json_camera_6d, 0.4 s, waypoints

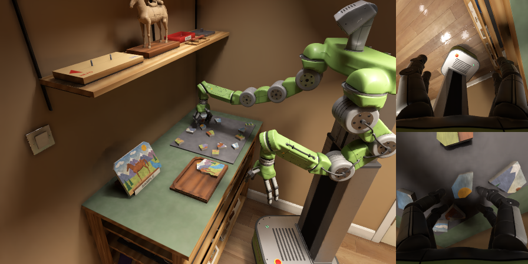R 30 -71 1707, -3 83 56, -91 21 -36, 59, tips 18 -37 146, 18 37 147, -18 37 147, -18 -37 147. L 276 250 1077, -1 86 52, -50 -45 73, 126, tips 18 74 147, 18 -74 147, -18 -74 147, -18 74 147. Base. Camera 1680, 1 -85 -52
{"right": {"position": [0.030, -0.071, 1.707], "rotation": [0.413, 0.522, -0.747, -0.910, 0.207, -0.359], "gripper": 0.059, "thumb": [0.018, -0.037, 0.146], "index": [0.018, 0.037, 0.147], "middle": [-0.018, 0.037, 0.147], "ring": [-0.018, -0.037, 0.147]}, "left": {"position": [0.276, 0.250, 1.077], "rotation": [-0.863, 0.251, -0.438, -0.505, -0.453, 0.735], "gripper": 0.126, "thumb": [0.018, 0.074, 0.147], "index": [0.018, -0.074, 0.147], "middle": [-0.018, -0.074, 0.147], "ring": [-0.018, 0.074, 0.147]}, "base": [0.000, 0.000, 0.000]}

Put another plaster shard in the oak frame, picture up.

{"right": {"position": [0.030, -0.066, 1.708], "rotation": [0.413, 0.522, -0.747, -0.910, 0.207, -0.359], "gripper": 0.052, "thumb": [0.018, -0.032, 0.146], "index": [0.018, 0.031, 0.147], "middle": [-0.018, 0.031, 0.147], "ring": [-0.018, -0.031, 0.147]}, "left": {"position": [0.275, 0.251, 1.077], "rotation": [-0.863, 0.251, -0.438, -0.505, -0.454, 0.735], "gripper": 0.126, "thumb": [0.018, 0.074, 0.147], "index": [0.018, -0.074, 0.147], "middle": [-0.018, -0.074, 0.147], "ring": [-0.018, 0.074, 0.147]}, "base": [0.001, 0.000, 0.000]}
